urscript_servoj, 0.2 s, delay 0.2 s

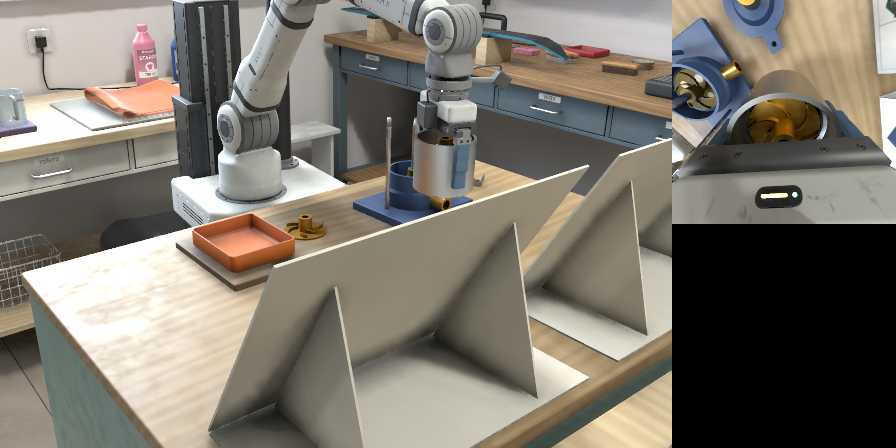R joints -7 30 74 0 77 -69, 656 73 140, -1 0 -100, 97 -23 -1, 98. Torso joints 398. Camera 1540 -668 532, -79 48 -39, 52 85 0
servoj([-0.1226, 0.5226, 1.2886, -0.0038, 1.3372, -1.2115])
rq_move(27)
set_torso([0.398])

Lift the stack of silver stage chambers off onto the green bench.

servoj([-0.1030, 0.6229, 1.3235, -0.0045, 1.1983, -1.2301])
rq_move(56)
